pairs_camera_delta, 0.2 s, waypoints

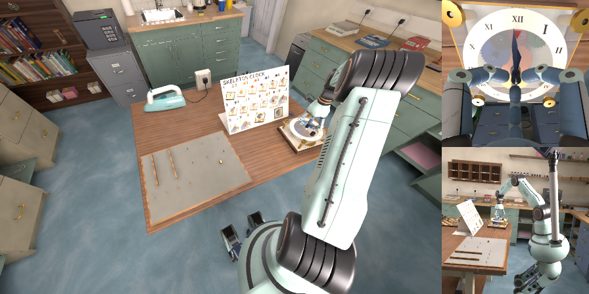R 465 -117 785, 1 58 81, 99 11 -9, 20, tips 0 -18 133, 16 9 133, -16 9 132. Base. Head -24 55. Camera 679, 0 -57 -82

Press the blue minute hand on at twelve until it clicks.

position x=+0 y=-3 z=-4 rotation rx=+0.4 ry=-0.3 rz=-0.3 grip=-1 thumb thumb_x=+0 thumb_y=+0 thumb_z=-1 index index_x=+0 index_y=-1 index_z=-1 middle middle_x=+0 middle_y=-1 middle_z=-1 | base forward=+0 left=+0 turn_left=+0.0 | head pan=+0.1 tilt=-0.1
